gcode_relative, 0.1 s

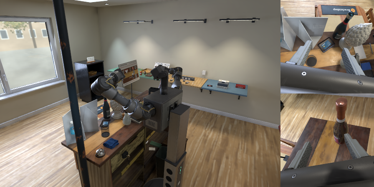R 575 -710 325, 44 -65 -62, -82 -57 1, 76. L 504 233 461, 70 -14 -70, -19 -98 1, 70. Base. Camera -595 1109 1001, 58 -72 -38, -78 -63 0

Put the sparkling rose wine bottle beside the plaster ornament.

T1 G91 G1 X2.0 Y-20.1 Z-5.9 A-0.3 B-0.3 C-2.8 S76.0
